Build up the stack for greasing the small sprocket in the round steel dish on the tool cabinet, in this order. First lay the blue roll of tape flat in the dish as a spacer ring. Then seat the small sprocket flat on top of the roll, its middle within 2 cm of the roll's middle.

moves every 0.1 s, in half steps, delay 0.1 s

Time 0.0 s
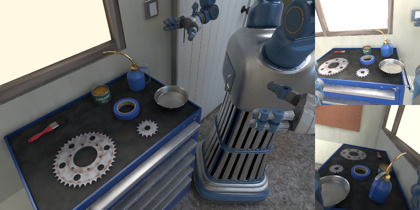C544 R519591465428507431431488571114t500428616i515570617m485570617e552512519 L562582339419507558558504581114t500572616i515429617m485429617e616508338

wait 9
Li500501500m500501500
L489504507498500500500t500495500i500506500m500506500
L477508516494500498500t500488500i500512500m500512500
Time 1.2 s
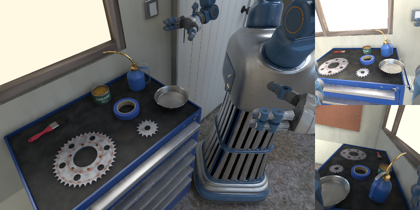C544 R519591465428507431431488571114t500428616i515570617m485570617e552512519 L562582339419507558558504581114t500572616i515430617m485430617e616508338

L456516528488500495500t500488500i500512500m500512500
L439522539481502490500t500489499i500511499m500511499
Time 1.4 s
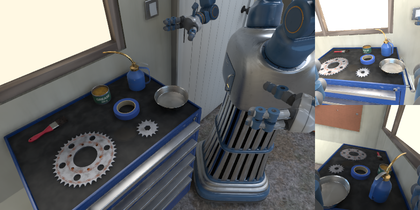C544 R519591465428507431431488571114t500428616i515570617m485570617e552512519 L560583340419509558558505581110t500567617i515435618m485435618e615507338

L426526548473502488500t500490499i500511499m500511499
L420530552469502487500t500489500i500511500m500511500
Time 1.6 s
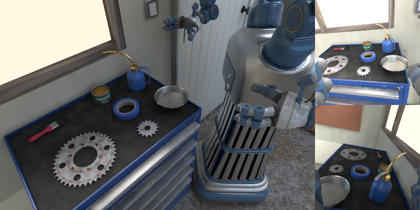C544 R519591465428507431431488571114t500428616i515570617m485570617e552512519 L553585345419515557559509580095t500560616i515442618m485442618e612506340

L419530554469502485500t500488498i500512497m500512497
L419530554469502485500t500488496i500512495m500512495
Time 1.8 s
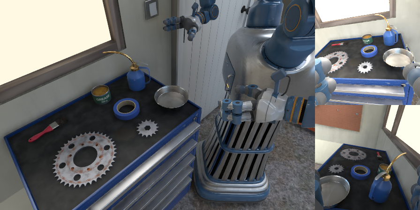C544 R519591465428507431431488571114t500428616i515570617m485570617e552512519 L544589350421525556560515579083t500554616i515448617m485448617e608503342

L419530554469502485500t500488494i500512493m500512493
L419530554469502485500t500487493i500513494m500513494
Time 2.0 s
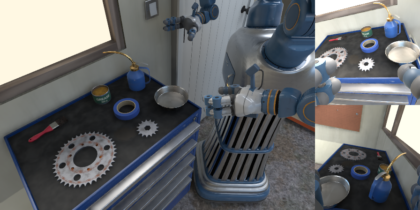C544 R519591465428507431431488571114t500428616i515570617m485570617e552512519 L535592356423536553562521576069t500547615i515456615m485456615e604502344

L418530551469502485500t500488495i500513496m500513496
L418530551469502487500t500489497i500508498m500508498
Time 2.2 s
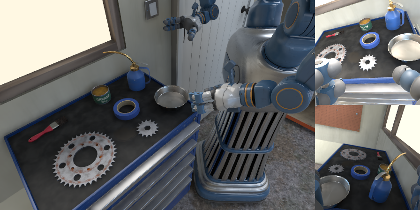C544 R519591465428507431431488571114t500428616i515570617m485570617e552512519 L526595362426546549564526572055t500540611i515462611m485462611e599501345

L418530551467502487500t500497499i500502499m500502499
L418530551467500487500t500497499i500502499m500502499
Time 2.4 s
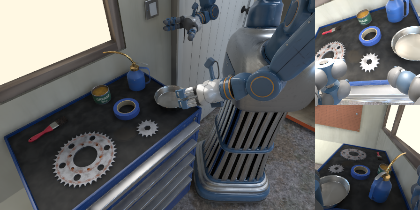C544 R519591465428507431431488571114t500428616i515570617m485570617e552512519 L517599368429555544566531568042t500534609i515469610m485469610e594502346

L422528550471500488500t500496498i500503499m500503499
L428526548473502486500t500499500i500501500m500501500
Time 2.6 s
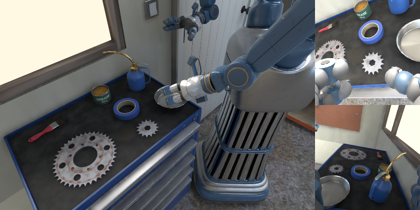C544 R519591465428507431431488571114t500428616i515570617m485570617e552512519 L508602374432563537568536564040t500532608i515469609m485469609e588504346

L432526545473502488500t500498500i500501500m500501500
L436522543475500490500t500493497i500505498m500505498
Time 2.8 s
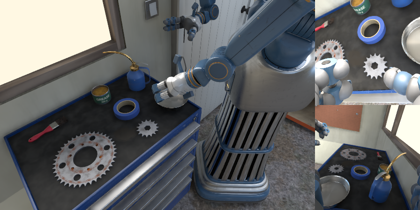C544 R519591465428507431431488571114t500428616i515570617m485570617e552512519 L500605379436570531571539559037t500530607i515471609m485471609e579505350

L436522541477500490500t500499500i500500501m500500501
L432524541475500490500t500496498i500504499m500504499
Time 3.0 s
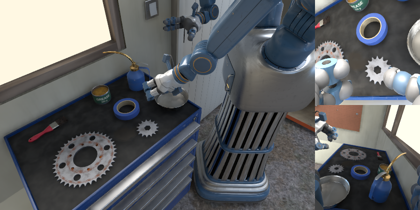C544 R519591465428507431431488571114t500428616i515570617m485570617e552512519 L493608384439575525573541555035t500529607i515471609m485471609e568504359

L426526544471502488500t500502502i500500501m500500501
L420530548469502487500t500502501
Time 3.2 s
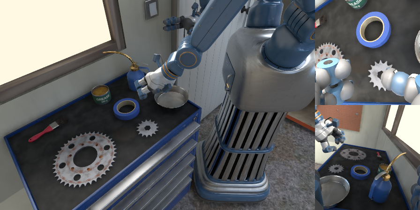C544 R519591465428507431431488571114t500428616i515570617m485570617e552512519 L486611389442580518575542551032t500527607i515472609m485472609e559504370

L418534549469502487500
L418540545469502487500e436556617
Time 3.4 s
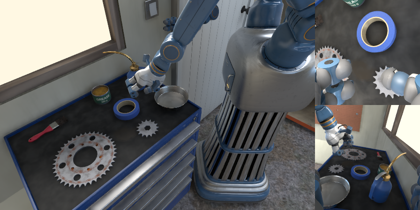C544 R519591465428507431431488571114t500428616i515570617m485570617e552512519 L477615394447584510578544545032t500528607i515473609m485473609e551506384

L420548540469502489500e440574591
R502498498 L429554528471500492500
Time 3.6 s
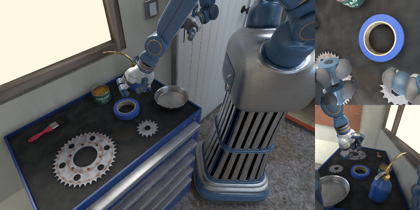C544 R519591465428507431431488571114t500428616i515570617m485570617e552512519 L468619399452587500581544539033t500529608i515473609m485473609e544512397

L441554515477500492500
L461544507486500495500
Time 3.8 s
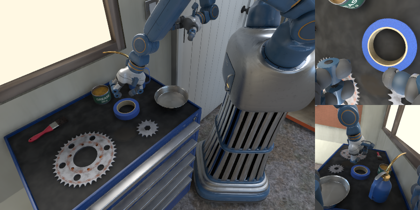C544 R519591465428507431431488571114t500428616i515570617m485570617e552512519 L460625403455589491583545533033t500529608i515473609m485473609e538520404

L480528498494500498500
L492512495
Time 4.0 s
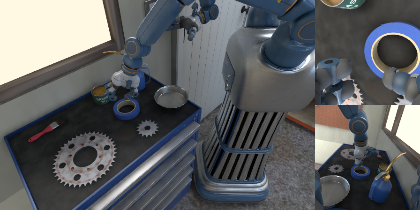C544 R519591465428507431431488571114t500428616i515570617m485570617e552512519 L455630404457589486584545531033t500529608i515473609m485473609e535528407

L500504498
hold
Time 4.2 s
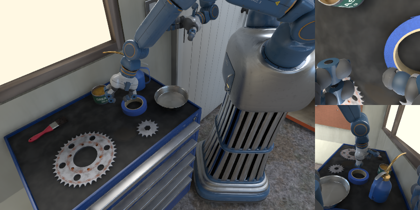C544 R519591465428507431431488571114t500428616i515570617m485570617e552512519 L454632403458589485584545530033t500529608i515473609m485473609e534530406

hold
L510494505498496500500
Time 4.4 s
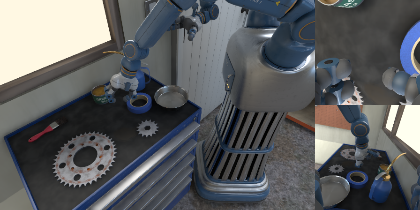C544 R519591465428507431431488571114t500428616i515570617m485570617e552512519 L454632403458589485584545530033t500529608i515473609m485473609e534530406

L519488508498490500500
L523488510500480500500e510482527
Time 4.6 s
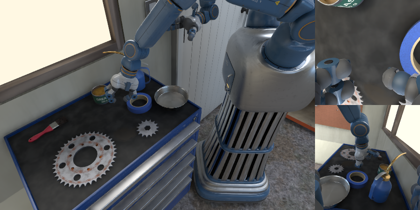C544 R519591465428507431431488571114t500428616i515570617m485570617e552512519 L455631404458589484584545531033t500529608i515473609m485473609e534529408

L525492512500470500500e507490535
L525496510500468502500e509492541
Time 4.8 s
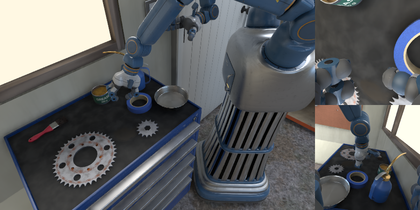C544 R519591465428507431431488571114t500428616i515570617m485570617e552512519 L457630405459589481581545537033t500529608i515473609m485473609e535527411

L527500510500468500500e507494537
L527500510500466500500e506498529
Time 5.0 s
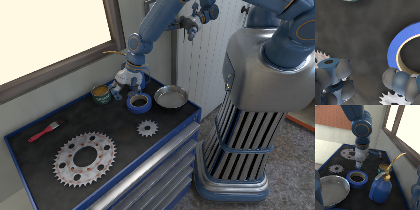C544 R519591465428507431431488571114t500428616i515570617m485570617e553512519 L460630406461589476576545546033t500529608i515473609m485473609e536526415

L527500512500466500500e506500527
L527502510500468500500e504502522
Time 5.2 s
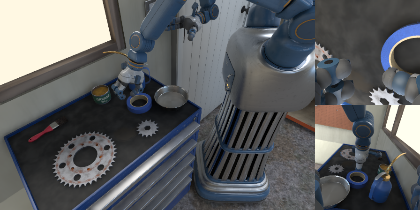C544 R519591465428507431431488571114t500428616i515570617m485570617e552512519 L463630407464589472569545556033t500529608i515473609m485473609e537526418

L525502510500468500500e501504516
L521508508498470500500e499508512
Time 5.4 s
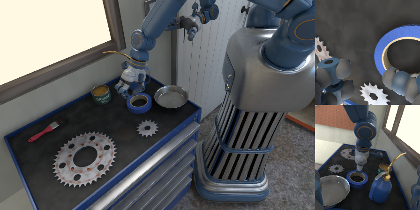C544 R519591465428507431431488571114t500428616i515570617m485570617e553512519 L466630409468589468562545564033t500529608i515473609m485473609e537526421

L516510505500476500500e499510514
L510506503500486500500e499508510
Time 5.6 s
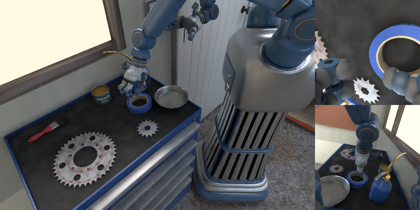C544 R519591465428507431431488571114t500428616i515570617m485570617e553512519 L468631409472589464554546571033t500529608i515473609m485473609e537527422

L504502500
hold
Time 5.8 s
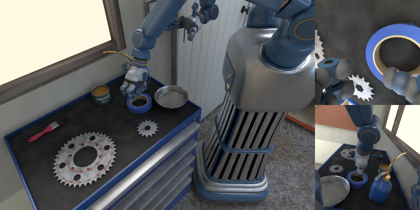C544 R519591465428507431431488571114t500428616i515570617m485570617e552512519 L469632410474589462549546574033t500529608i515473609m485473609e537528424

hold
L495512492
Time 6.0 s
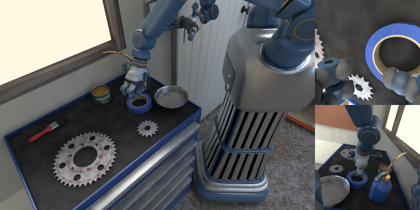C544 R519591465428507431431488571114t500428616i515570617m485570617e553512519 L469632410475589462549546574033t500529608i515473609m485473609e537528423

L488528481
L484544475
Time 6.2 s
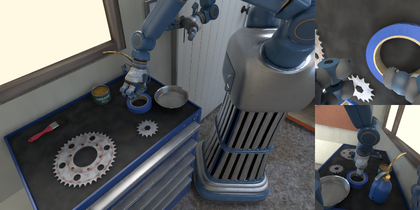C544 R519591465428507431431488571114t500428616i515570617m485570617e553512519 L469633408475589462549546574033t500529608i515473609m485473609e536529423

L484552475
L491546485
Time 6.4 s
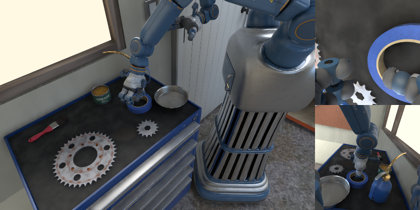C544 R519591465428507431431488571114t500428616i515570617m485570617e553512519 L467639405475589462549546574033t500529608i515473609m485473609e534533421

L498534496
L502524500
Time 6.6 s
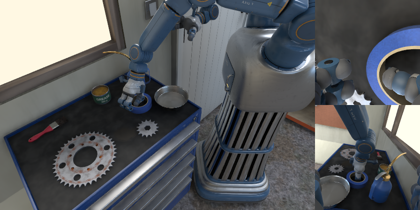C544 R519591465428507431431488571114t500428616i515570617m485570617e553512519 L466644404475589462550546574033t500529608i515473609m485473609e533538420

L500518500
L500510500
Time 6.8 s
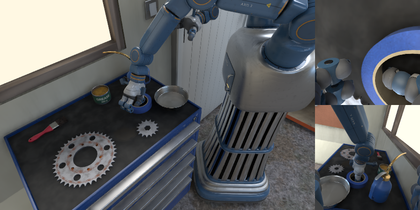C544 R519591465428507431431488571114t500428616i515570617m485570617e553512519 L466646404475589462550546574033t500529608i515473609m485473609e532541420

hold
Lt500501501
hold
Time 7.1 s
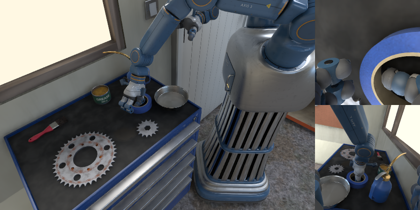C544 R519591465428507431431488571114t500428616i515570617m485570617e553512519 L466647404474589462550546574032t500528607i515473609m485473609e532541420

Lt500499501i500503500m500503500
L500500498500500500500t500497501i500505500m500505500
Lt500497501
L500498498t500496501i500505500m500505500
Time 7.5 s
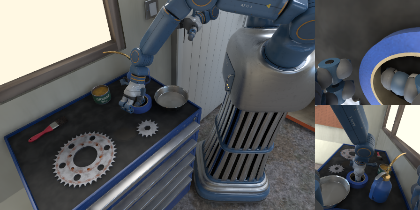C544 R519591465428507431431488571114t500428616i515570617m485570617e553512519 L466647405475589462550545574030t500527607i515474609m485474609e532541420

Lt500496501i500505500m500505500
Lt500495500i500505500m500505500
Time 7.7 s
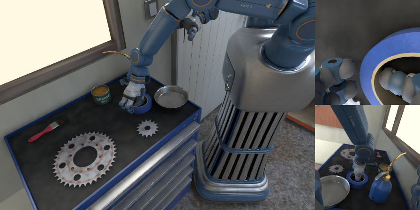C544 R519591465428507431431488571114t500428616i515570617m485570617e553512519 L466647404475589462550545574025t500525608i515477609m485477609e532541420

Lt500495500i500505500m500505500
L502500500t500495500i500505500m500505500
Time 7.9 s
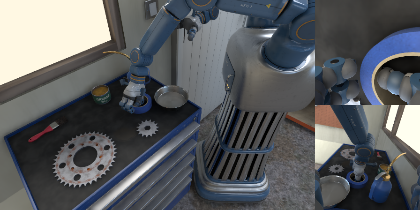C544 R519591465428507431431488571114t500428616i515570617m485570617e553512519 L466646404475589462550546574020t500522608i515480610m485480610e532541420

Lt500495500i500505500m500505500
Lt500497498i500502498m500502498
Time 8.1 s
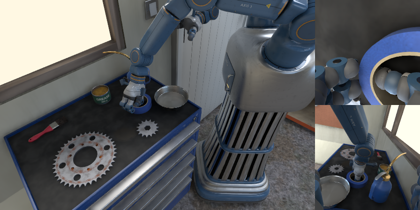C544 R519591465428507431431488571114t500428616i515570617m485570617e553512519 L466647404475589462550546574015t500520608i515482610m485482610e532541420

L500500498t500492494i500507495m500507495
L500492498t500487488i500511491m500511491
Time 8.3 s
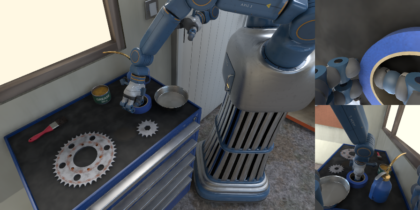C544 R519591465428507431431488571114t500428616i515570617m485570617e553512519 L466646404474589462550546574014t500519609i515482610m485483610e532541420

L500476500t500486488i500512491m500512491
L500456500t500486488i500512492m500512492
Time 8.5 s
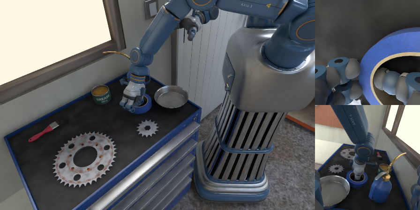C544 R519591465428507431431488571114t500428616i515570617m485570617e553512519 L466645404475589462550545574012t500518607i515484608m485484609e532541420

L500438500500502500500
L500424502500508500500i500510494m500510494
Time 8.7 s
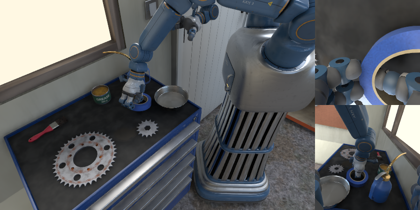C544 R519591465428507431431488571114t500428616i515570617m485570617e553512519 L466640404474589462550546574011t500518607i515485607m485485607e533537419

L502420502500514500500i500510495m500509495
L516438503500518500500
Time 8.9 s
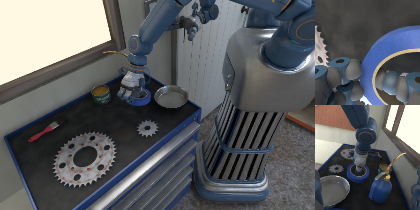C544 R519591465428507431431488571114t500428616i515570617m485570617e553512519 L466631404473589463553546572010t500518607i515485607m485485607e535531418

L532462505500520500500
L553486510500526500500
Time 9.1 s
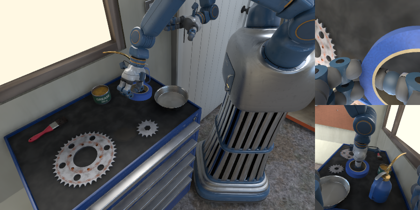C544 R519591465428507431431488571114t500428616i515570617m485570617e553512519 L468626405470589465558546568011t500518608i515485608m485485607e537524416

L571500516500530498500
L585506519500532498500e539458557
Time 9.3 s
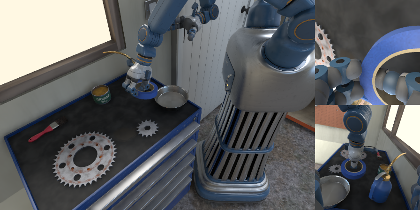C544 R519591465428507431431488571114t500428616i515570617m485570617e553512519 L474625406467589469565546561011t500518608i515485608m485485607e540518417

L589508517500534500500
L587508519500532500500
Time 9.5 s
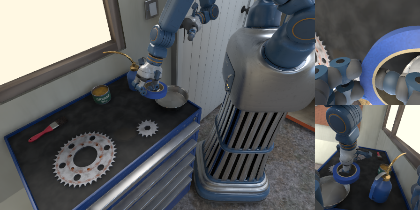C544 R519591465428507431431488571114t500428616i515570617m485570617e553512519 L484626408463589473572546552011t500518608i515485608m485485607e545513423

L581508517500530498500
L561502511500522498500
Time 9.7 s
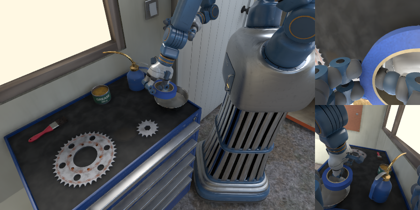C544 R519591465428507431431488571114t500428616i515570617m485570617e552512519 L493627410460589478578546543011t500518608i515485608m485485607e551513437

L538500507500512500500
L518502503
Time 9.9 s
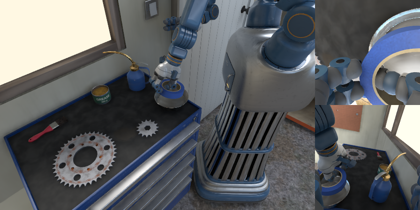C544 R519591465428507431431488571114t500428616i515570617m485570617e552512519 L499627411459589481581545537011t500518608i515485608m485485607e556516449

L506500500500502500500
Lt500485487
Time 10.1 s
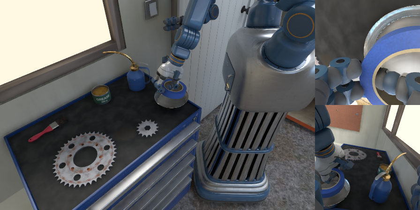C544 R519591465428507431431488571114t500428616i515570617m485570617e552512519 L500627411458589481581546537011t500518608i515485608m485485607e558518453

hold
L500502500
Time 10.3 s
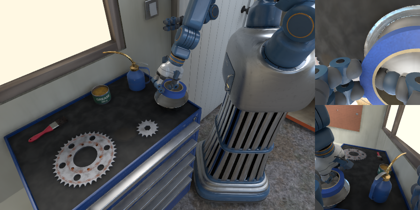C544 R519591465428507431431488571114t500428616i515570617m485570617e553512519 L500627411458589481581546536010t500518608i515485608m485485607e558518453

L500514500
L500530500
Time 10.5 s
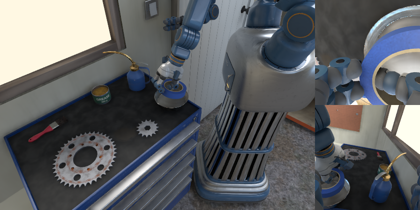C544 R519591465428507431431488571114t500428616i515570617m485570617e553512519 L500628411458589481581546536010t500518608i515485608m485485607e558518453

L502540500
L502542500
